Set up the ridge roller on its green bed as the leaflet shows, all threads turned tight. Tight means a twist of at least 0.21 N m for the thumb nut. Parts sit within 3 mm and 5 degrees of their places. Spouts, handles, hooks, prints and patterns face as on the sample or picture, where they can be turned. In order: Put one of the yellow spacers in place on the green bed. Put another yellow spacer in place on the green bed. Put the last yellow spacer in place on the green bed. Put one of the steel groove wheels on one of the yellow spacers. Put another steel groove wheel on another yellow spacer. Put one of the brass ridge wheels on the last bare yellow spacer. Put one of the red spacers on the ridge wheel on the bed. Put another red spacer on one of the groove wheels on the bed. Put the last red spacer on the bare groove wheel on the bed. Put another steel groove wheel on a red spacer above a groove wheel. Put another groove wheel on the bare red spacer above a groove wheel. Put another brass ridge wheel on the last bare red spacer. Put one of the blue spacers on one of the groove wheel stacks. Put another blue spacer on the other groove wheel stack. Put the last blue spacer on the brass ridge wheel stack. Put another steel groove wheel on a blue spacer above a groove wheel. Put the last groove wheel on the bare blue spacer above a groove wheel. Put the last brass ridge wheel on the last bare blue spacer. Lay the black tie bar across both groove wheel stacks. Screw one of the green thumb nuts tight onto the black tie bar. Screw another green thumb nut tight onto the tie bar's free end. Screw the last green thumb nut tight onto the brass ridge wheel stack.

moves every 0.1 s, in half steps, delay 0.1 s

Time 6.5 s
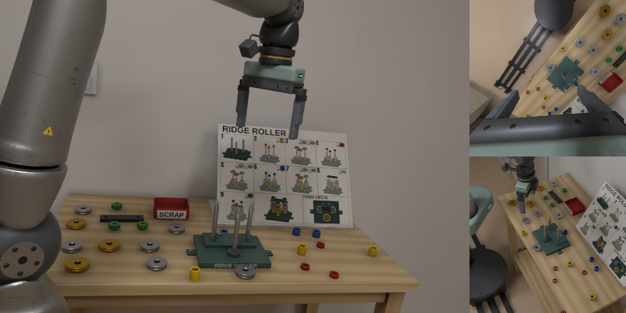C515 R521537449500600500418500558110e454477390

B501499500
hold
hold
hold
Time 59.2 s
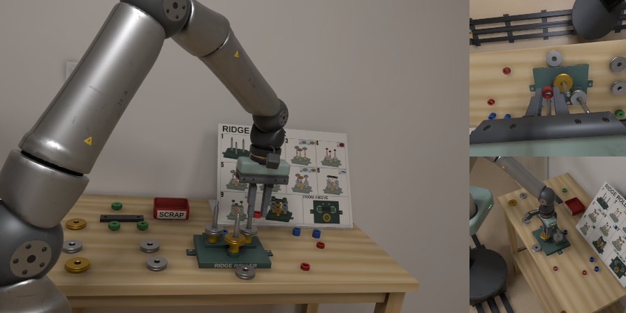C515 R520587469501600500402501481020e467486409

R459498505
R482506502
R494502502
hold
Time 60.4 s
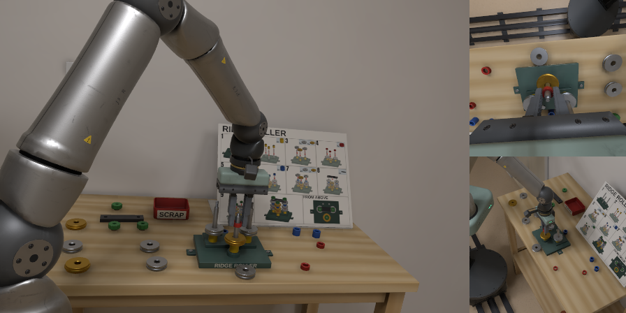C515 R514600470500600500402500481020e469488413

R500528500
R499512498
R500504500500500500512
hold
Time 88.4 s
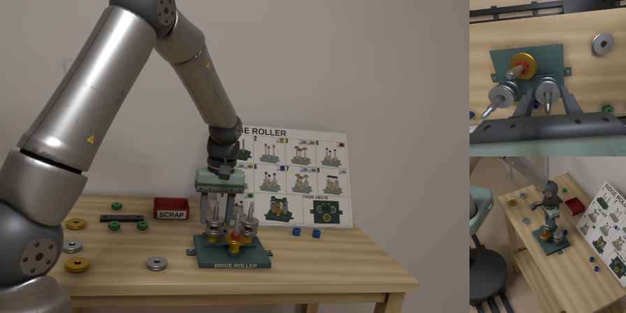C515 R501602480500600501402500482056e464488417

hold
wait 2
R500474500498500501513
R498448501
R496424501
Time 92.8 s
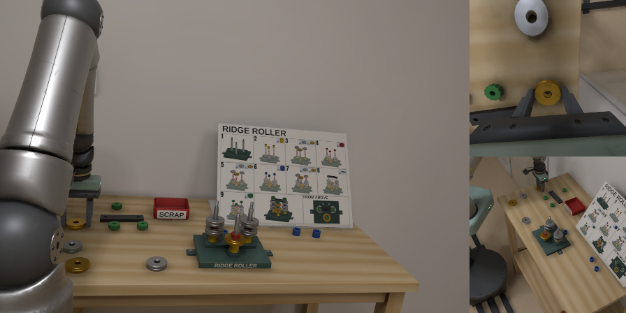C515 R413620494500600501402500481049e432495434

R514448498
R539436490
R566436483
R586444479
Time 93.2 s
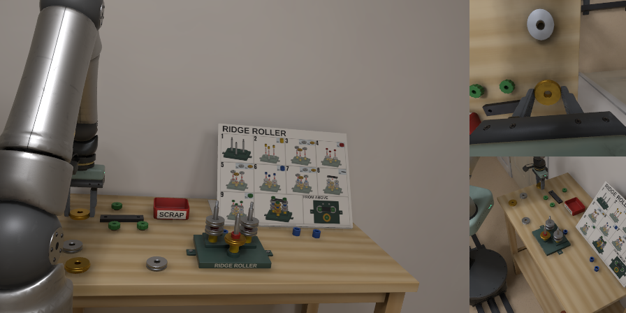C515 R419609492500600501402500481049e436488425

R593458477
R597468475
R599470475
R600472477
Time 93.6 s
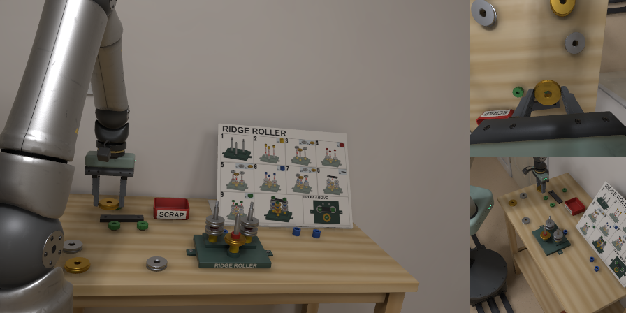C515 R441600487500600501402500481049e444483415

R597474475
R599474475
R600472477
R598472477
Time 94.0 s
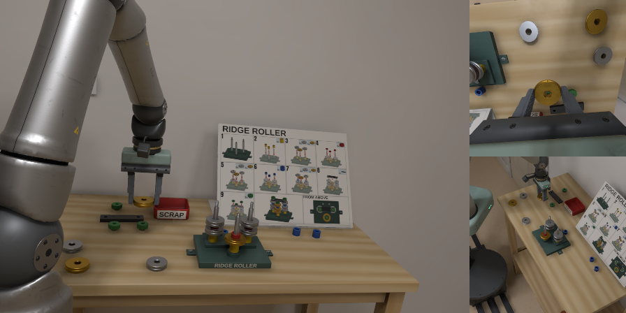C515 R463594482500600501402500481049e449481409

R599472475
R599472475
R600472477
R600474477
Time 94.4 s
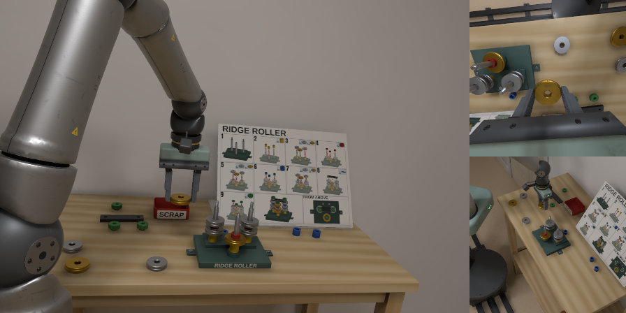C515 R485587476500600501402500481049e455481406

R597478475
R597486475
R594496478
R565512486
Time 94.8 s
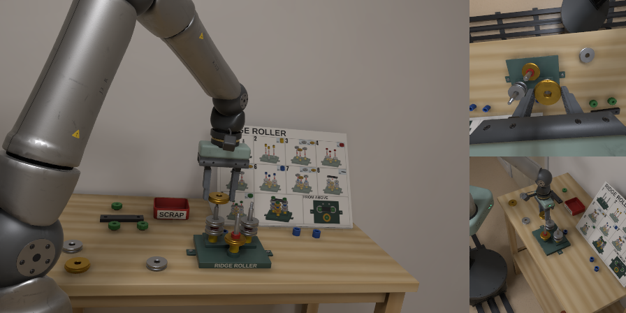C515 R507584471500600501402500481049e462483406

R533524492
R511518496
hold
hold
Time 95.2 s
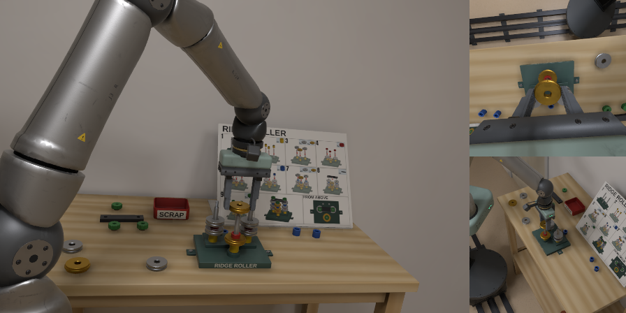C515 R514587470500600501402500481049e465484408

hold
R499508503
R499520503
R500528500
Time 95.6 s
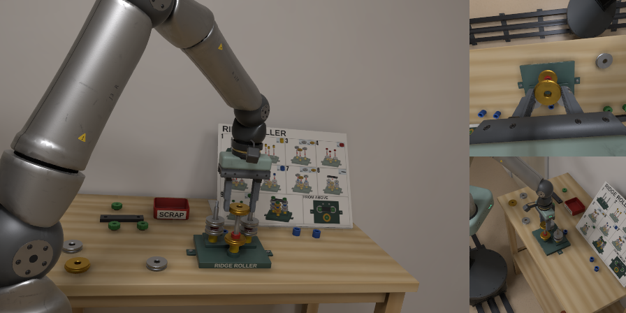C515 R514590470500600501402500481049e465485409

R499530498
R500538500
R500544500
R500536500
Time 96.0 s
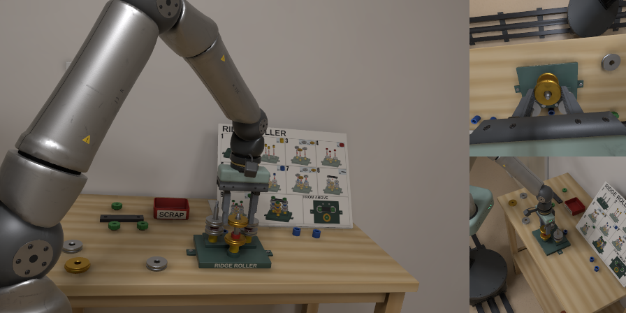C515 R514598470500600501402500481049e468487412

R500522500
R500510500
R500506500498500501511
hold
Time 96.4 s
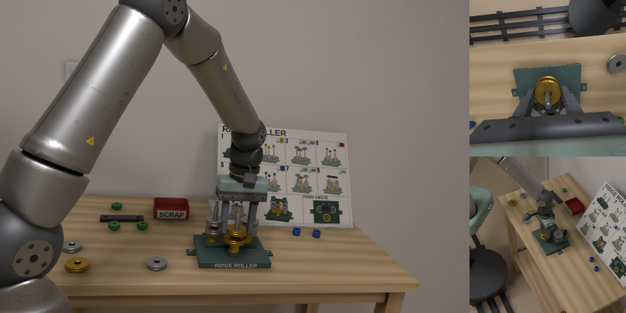C515 R514602470500600500402500481061e469488413

hold
hold
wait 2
R500476500
R499448503
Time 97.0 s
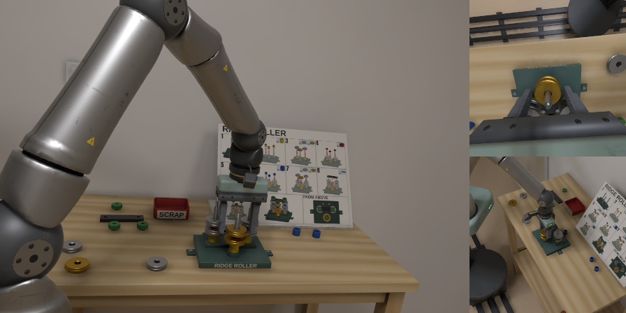C515 R514601470500600500402500481060e469488413

R497426509
R494422527500500500480
R489450558
R484482587
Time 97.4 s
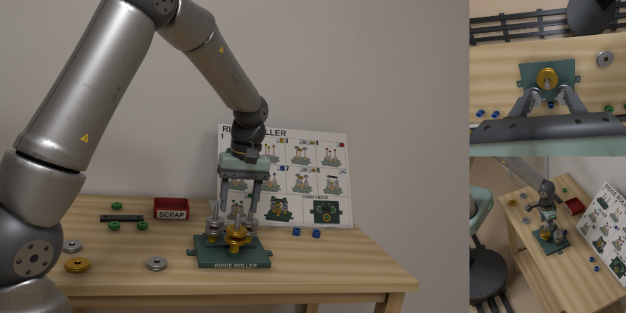C515 R513585477500600500402500481040e465486411

R482502600
R482512596
R486542574
R490574549
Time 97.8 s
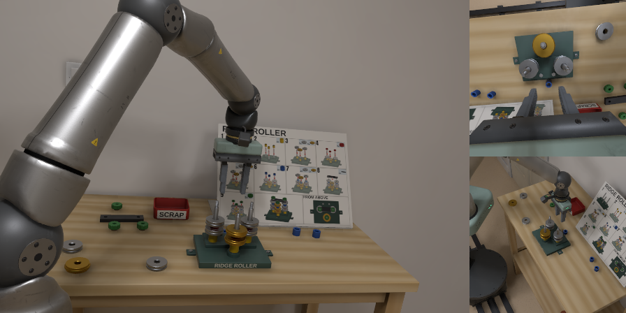C515 R509587495500600500402500481040e468494425

R495590525
R499592509
R500572500
R500546500
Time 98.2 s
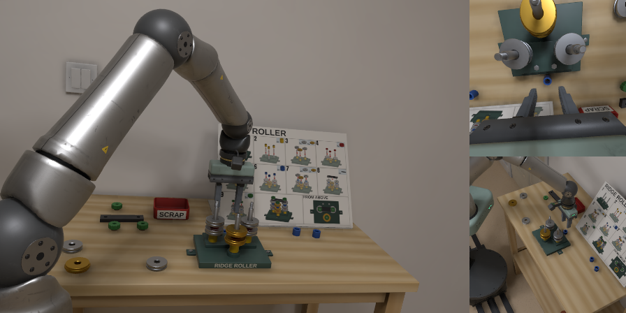C515 R508606500500600499402500481040e472502432

R499522498
hold
hold
hold
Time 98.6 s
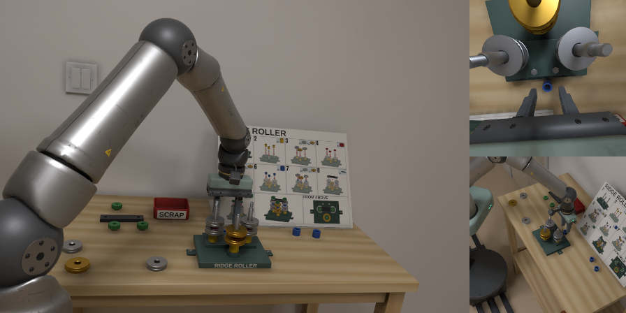C515 R508611500500600500402500481040e473503433

R501520502
R501538502
R500536500
R499524498e497508511
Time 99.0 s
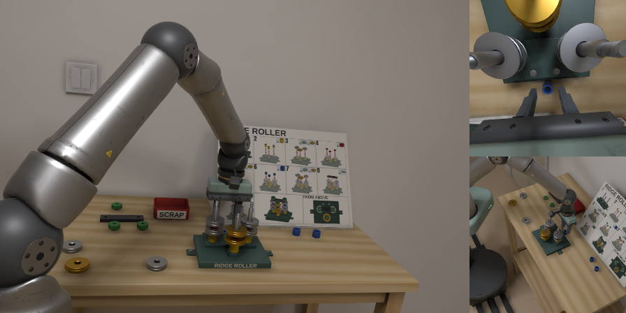C515 R508616500500600500402500481040e474505435

R500512500
hold
R500500500
R500500500502498499470
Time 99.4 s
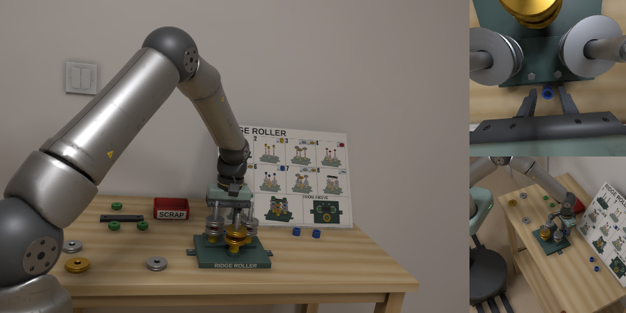C515 R508618500500600500402500481040e473506436

hold
R500500500500500500500
hold
hold
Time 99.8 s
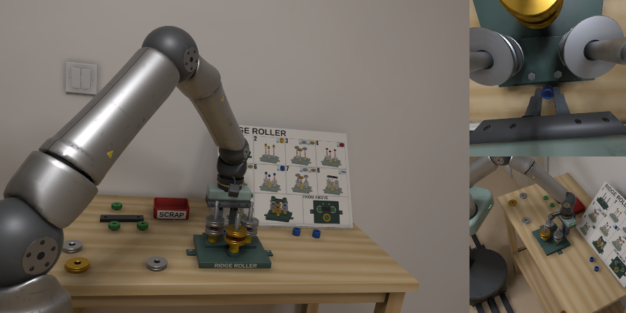C515 R508618500500600500402500481021e473506436

hold
R499474498
R499444498
R498416492
R495402485
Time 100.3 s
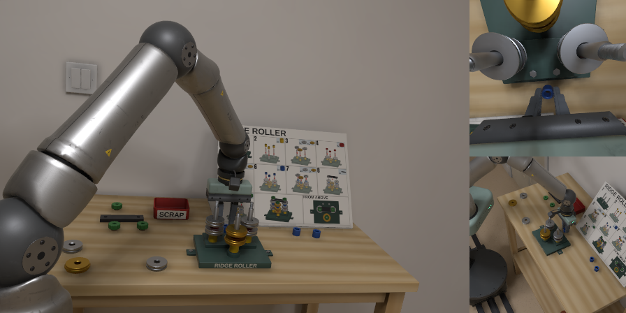C515 R508610500500600501402500481021e471500432

R490402468
R483412453
R478424438
R475438428
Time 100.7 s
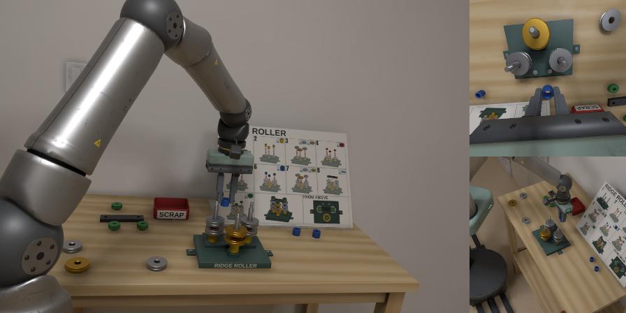C515 R505589491500600501402500481021e464489418

R479468442
R487496464
R495506485
hold
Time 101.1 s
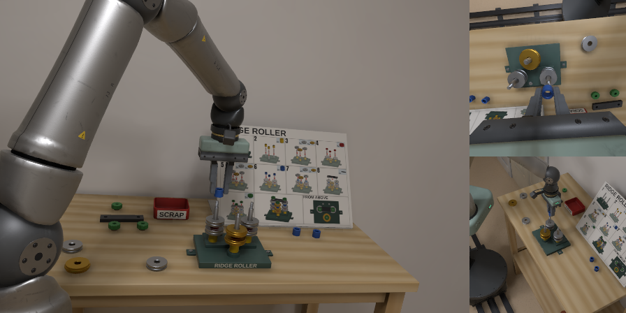C515 R501583480500600500402500481021e460484411

R500500500
hold
R500502500
R500512500
R500522500
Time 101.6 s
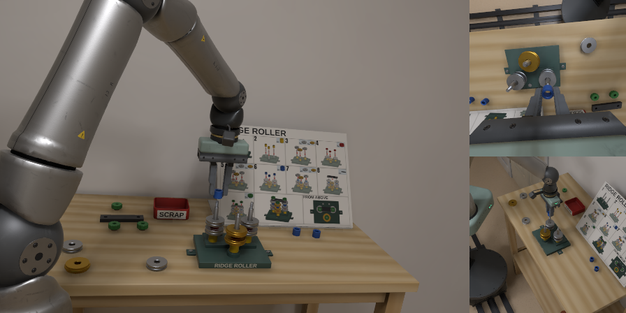C515 R501584480500600500402500481021e460484411

R500526500
R500530500
R500536500
R500540500
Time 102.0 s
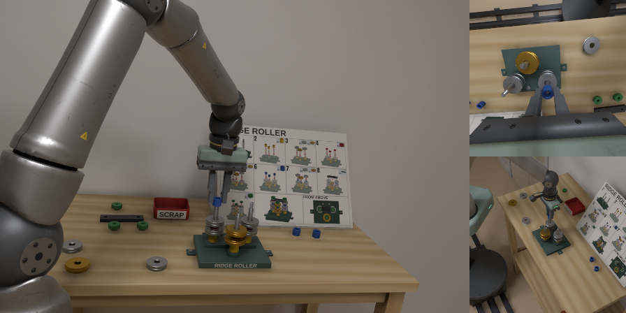C515 R501591480500600500402500481021e462486413

R500534500
R500524500
R500512500
R500504500500500500511
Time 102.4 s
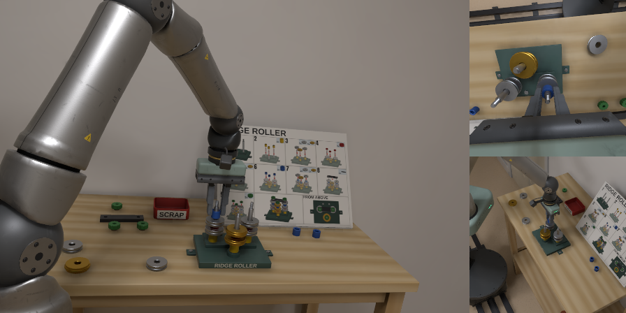C515 R501597480500600500402500481021e463487416

hold
hold
hold
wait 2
R500474500500500500508
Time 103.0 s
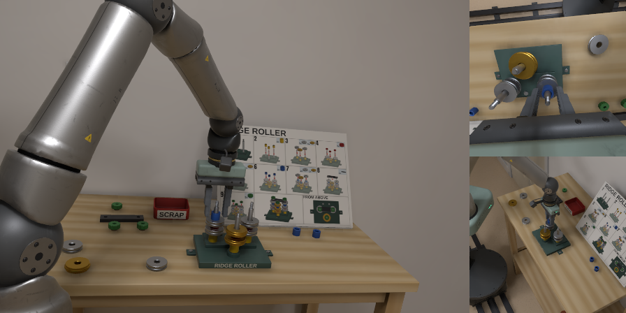C515 R501597480500600500402500481032e463487416

R501444502
R505420503
R516416510
R544452526504500501500
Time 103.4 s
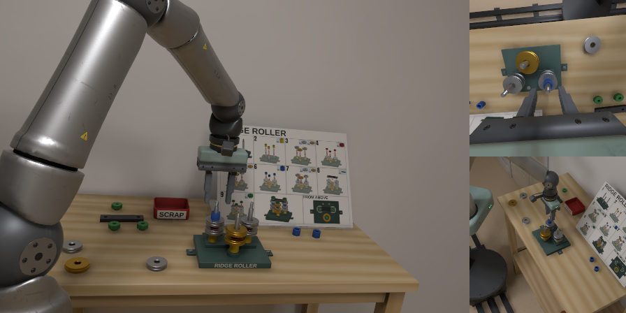C515 R502583481500600500402500481040e461484411

R573496544509500501500
R586530552509500503500
R584542553511500501500
R583546551511500501500
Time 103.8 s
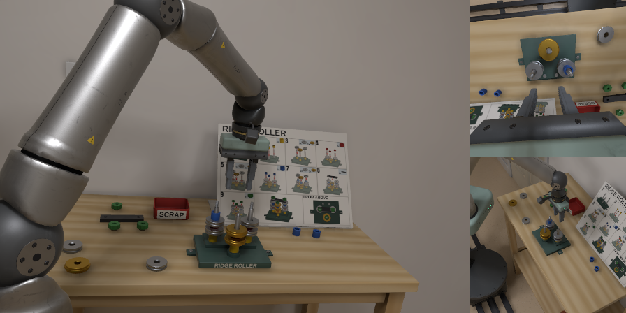C515 R518583491498600506402500481040e472492419

R582546552511500501500
R583548551511500501500
R583548551511500501500
R583548551511500501500
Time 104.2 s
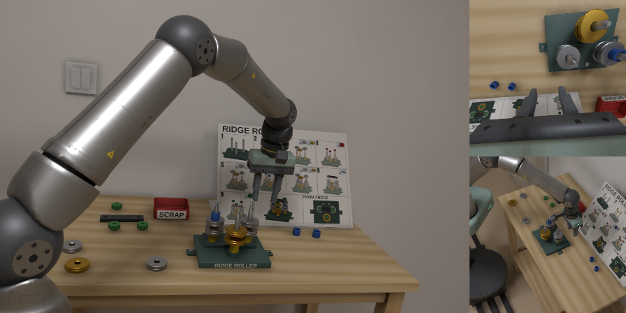C515 R536593502497599514402500481040e486508428

R582548552511500501500
R579548550511500501500
R576548547511502501500
R552544532509500501500
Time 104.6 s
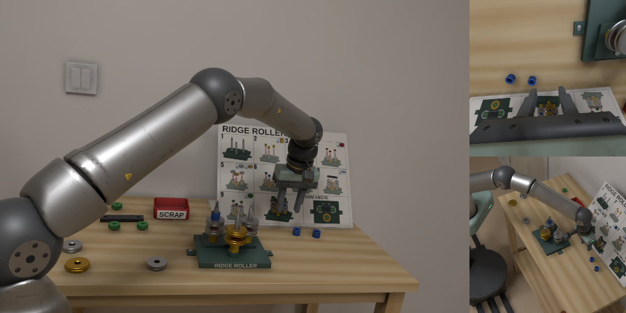C515 R554603513496598521402500481040e499530436

R524538517
R508522506
hold
hold
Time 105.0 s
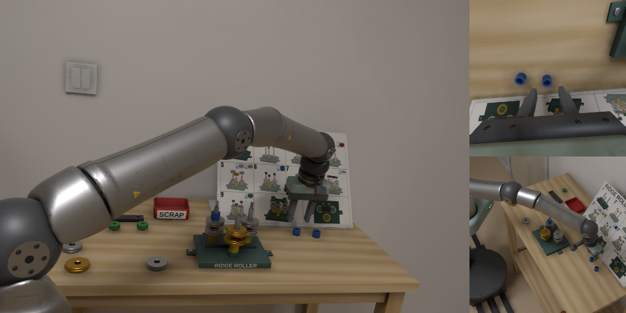C515 R559610517495597524402500481040e501537437

hold
R501514502
R501528502
R500534500
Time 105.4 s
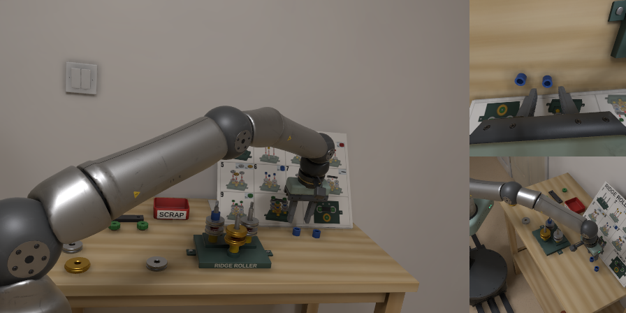C515 R559612517495597524402500481040e502539438

R500532500
R500524500
R500514500
hold
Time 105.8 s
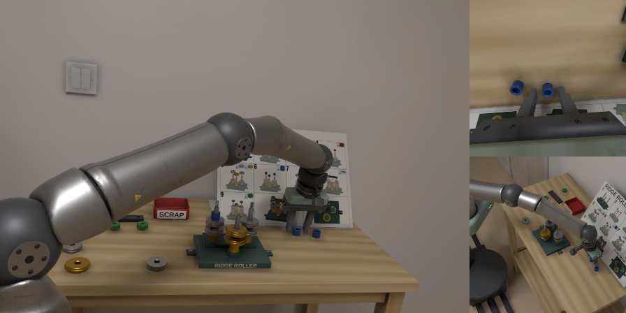C515 R559618517495597524402500481040e502541438

hold
R500500500500502500470
hold
hold
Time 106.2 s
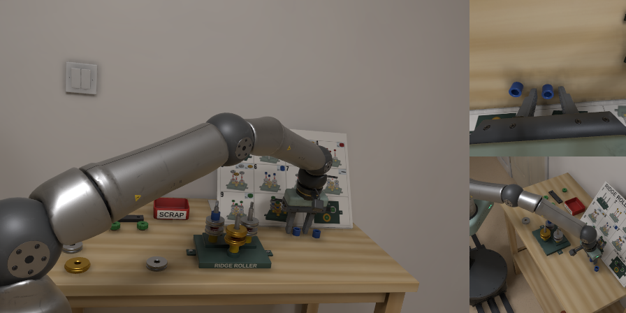C515 R559619517496597524402500482021e502540438

hold
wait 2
R495478497
R488456489
R468444472
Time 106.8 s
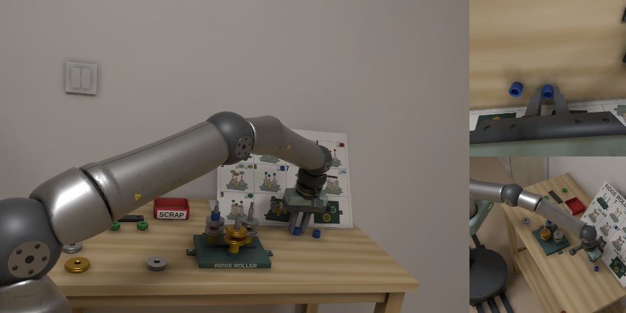C515 R559615516496597524402500482021e501535437

R448444456
R437440449
R437442447
R437446447
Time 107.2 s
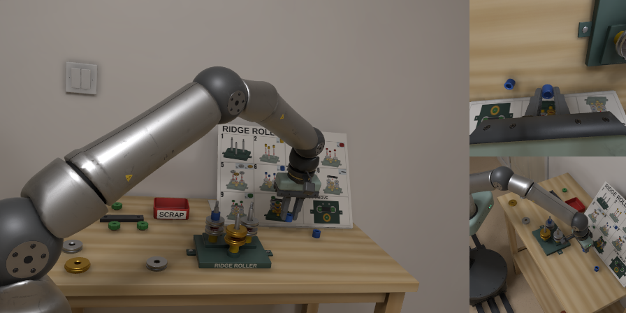C515 R546601505496597524402501482021e493512427

R437444447
R437444449
R437444449
R437446449
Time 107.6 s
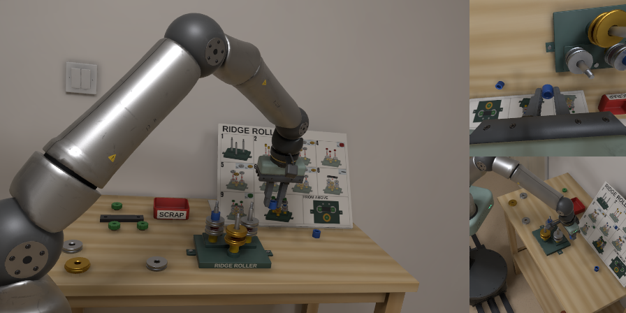C515 R533590494496597524402501482021e481495415

R442454451
R460480467
R481504485
R494510495
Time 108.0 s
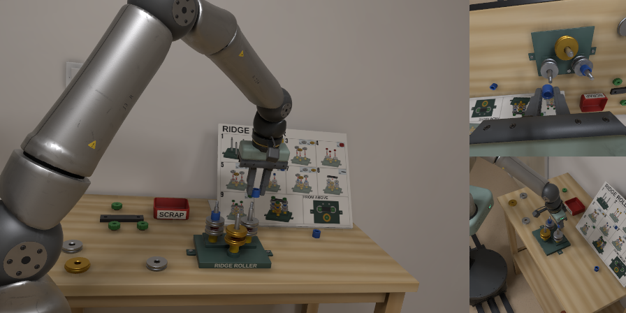C515 R523583485496597524402500482021e473487408

hold
hold
hold
R500512500
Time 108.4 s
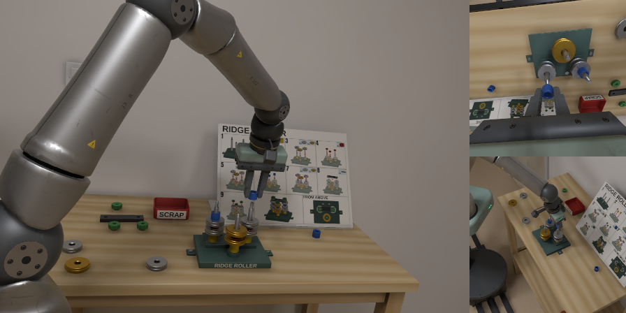C515 R522584485496597524402500482021e473487408

R500522500
R500528500
R500532500
R500538500e507510515
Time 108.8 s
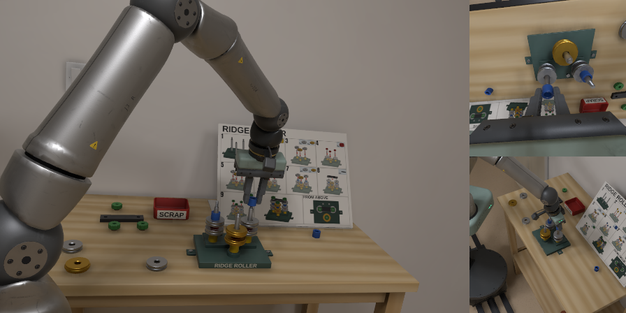C515 R522590485495597524402500482021e475489409

R500538500
R500532500
R500524500
R500514500
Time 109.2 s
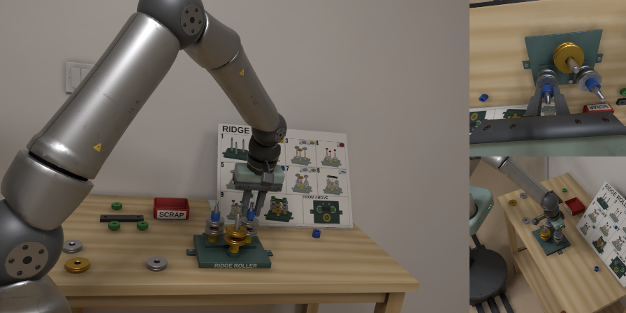C515 R522597485496597524402500482021e477491412

R500506500500498500511
hold
hold
hold
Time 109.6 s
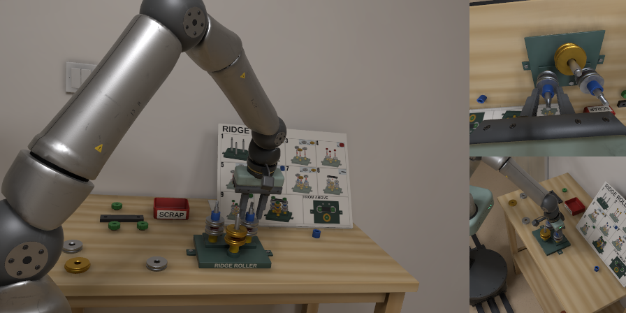C515 R522598485495597524402500481032e477491412

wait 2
R500476500500502500508
R500450500
R503426501
R510418505500502500500
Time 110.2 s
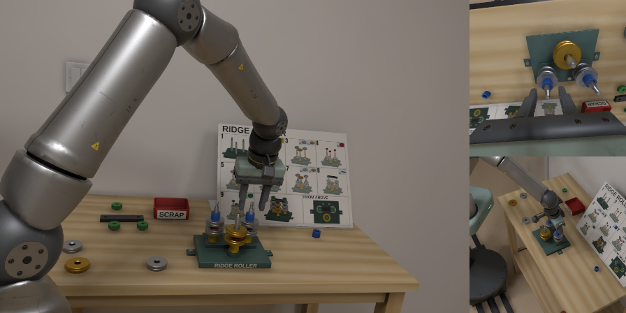C515 R523588485496597524402500482040e474488409

R536446522502508499500
R563486539504514501500
R576522547507516502500
R575538545506518500500
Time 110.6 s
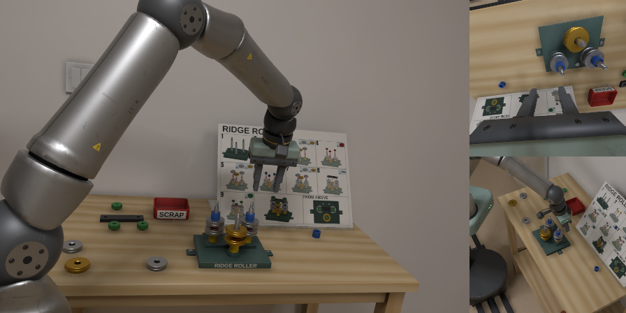C515 R534582492497596527400500490040e479493413

R576546547506518500500
R576546547506518500500
R577546545508518498500
R576546547508518498500
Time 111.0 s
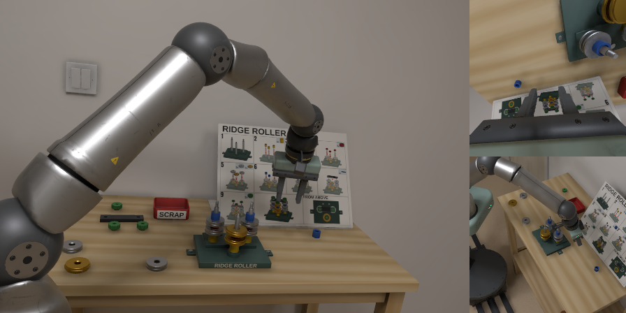C515 R551592503501595531400500504040e491507423

R576546547506518498500
R576548547506518498500
R573548546508518498500
R567546539508516498500
